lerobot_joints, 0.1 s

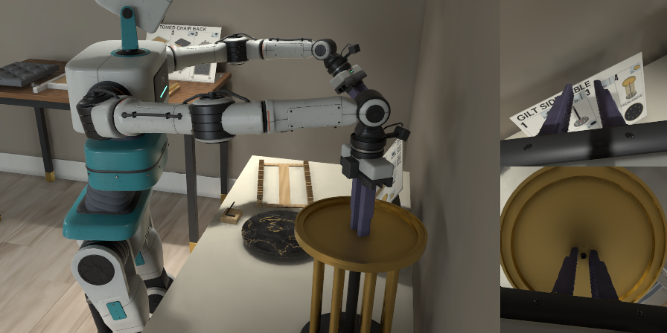R joints 101 33 -102 36 -81 94 163, 617 -405 338, 0 -2 -100, 33 -94 2, 20. L joints 91 31 -84 59 93 -49 -9, 757 158 386, 61 -41 -67, -56 -83 -1, 36. Torso joints 396. Base. Camera 405 -1388 930, -2 91 -42, 100 2 0
{"right_j1.pos": 101.5, "right_j2.pos": 32.8, "right_j3.pos": -102.0, "right_j4.pos": 35.8, "right_j5.pos": -80.8, "right_j6.pos": 94.3, "right_j7.pos": 162.9, "right_grip.pos": 15, "left_j1.pos": 91.0, "left_j2.pos": 31.3, "left_j3.pos": -83.6, "left_j4.pos": 59.2, "left_j5.pos": 93.0, "left_j6.pos": -49.0, "left_j7.pos": -8.6, "left_grip.pos": 28, "t1.pos": 395.7, "forward.pos": 0.0, "left.pos": 0.0, "turn_left.pos": 0.0}

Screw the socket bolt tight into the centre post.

{"right_j1.pos": 101.3, "right_j2.pos": 33.4, "right_j3.pos": -101.3, "right_j4.pos": 36.7, "right_j5.pos": -81.3, "right_j6.pos": 94.2, "right_j7.pos": 146.3, "right_grip.pos": 15, "left_j1.pos": 91.0, "left_j2.pos": 31.3, "left_j3.pos": -83.6, "left_j4.pos": 59.3, "left_j5.pos": 93.0, "left_j6.pos": -49.0, "left_j7.pos": -8.6, "left_grip.pos": 28, "t1.pos": 395.7, "forward.pos": 0.0, "left.pos": 0.0, "turn_left.pos": 0.0}
